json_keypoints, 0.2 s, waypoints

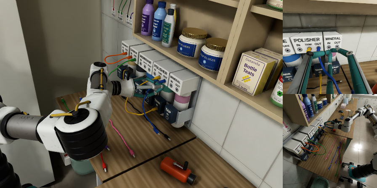R 713 -268 277, 97 -18 -14, -23 -84 -50, 0, tips 0 0 200, 7 3 202, -6 4 201. Base. Camera 126 -899 780, 51 67 -54, 82 -57 8
{"arm": {"points": [596.5, -246.6, 294.1, 715.6, -259.7, 282.1, 711.1, -276.4, 272.1], "thumb": [0.0, 0.3, 199.6], "index": [6.8, 2.7, 201.8], "middle": [-6.3, 3.9, 201.5]}, "base": [0.0, 0.0, 0.000]}

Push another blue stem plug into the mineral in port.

{"arm": {"points": [597.0, -247.7, 295.0, 719.2, -248.6, 289.6, 708.6, -288.2, 265.8], "thumb": [0.0, -24.5, 198.8], "index": [21.5, 12.4, 198.7], "middle": [-21.6, 12.3, 198.8]}, "base": [0.0, 0.4, 0.000]}
